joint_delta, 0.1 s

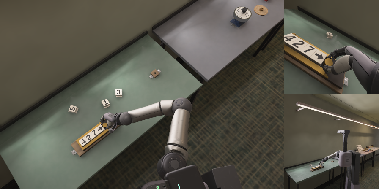R joints 99 120 53 112 35 31 -86, 339 -495 52, 38 22 -90, 50 -87 0, 22, tips 13 22 105, 20 57 105, 5 57 105, -8 34 54. Torso joints 836. Base. Camera 210 -45 1311, -8 -43 -90, -98 18 0

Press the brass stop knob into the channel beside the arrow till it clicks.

R491502514505512504493485t500508498i499497499m500496499r500500498 B500500500
